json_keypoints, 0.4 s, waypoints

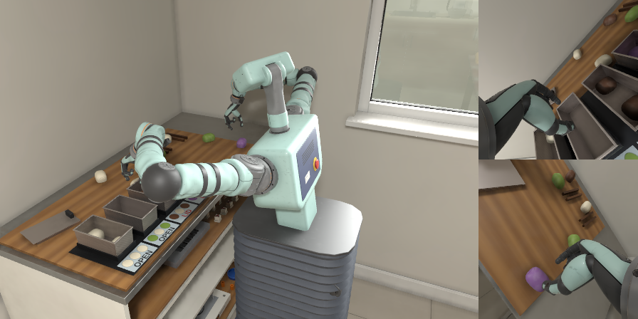R 405 -403 117, -38 -7 -92, 91 18 -38, 25, tips 13 13 104, 13 65 106, 5 37 62. L 461 270 185, 0 0 -100, -100 0 0, 26, tips 13 -13 105, 12 -65 105, 6 -37 62. Base. Camera -314 1148 849, 37 -80 -47, -91 -41 -1
{"right": {"points": [450.4, -394.7, 227.6, 384.6, -406.9, 125.5, 425.7, -398.7, 108.1], "thumb": [12.8, 12.9, 104.4], "index": [12.7, 65.0, 105.6], "middle": [5.3, 36.7, 62.3]}, "left": {"points": [460.1, 269.7, 305.1, 437.7, 269.8, 185.0, 483.3, 269.6, 185.1], "thumb": [12.6, -12.7, 104.5], "index": [12.3, -65.1, 105.1], "middle": [5.5, -36.9, 62.0]}, "base": [0.0, 0.0, 0.000]}

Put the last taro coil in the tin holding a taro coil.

{"right": {"points": [451.9, -404.1, 210.4, 382.7, -419.1, 111.0, 422.8, -410.6, 92.0], "thumb": [12.1, 12.3, 104.4], "index": [12.7, 64.6, 105.3], "middle": [5.3, 36.7, 61.9]}, "left": {"points": [460.0, 269.9, 305.0, 437.8, 270.2, 184.9, 483.2, 270.0, 185.1], "thumb": [12.5, -12.4, 104.5], "index": [12.4, -64.3, 105.1], "middle": [5.6, -36.9, 62.2]}, "base": [0.2, -0.1, 0.001]}
